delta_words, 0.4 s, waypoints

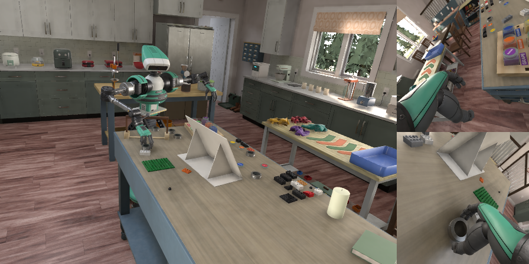R -285 747 1714, -1 100 0, 77 1 -64, 65, tips 15 7 124, 24 86 125, 6 87 126, -10 40 66, -22 39 59. L 151 577 2423, -1 100 0, -83 -1 55, 65, tips 15 -7 124, 24 -86 126, 6 -87 125, -10 -41 66, -21 -39 60. Base. Camera 770, 3 34 94, 100 -8 0

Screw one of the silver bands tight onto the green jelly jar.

R down 3 tipaway 0 close 27t501526497i499485499m500486498r500500497l501500498 L right 0 open 1t500500499i500500500m500500500l500500499 B500500500
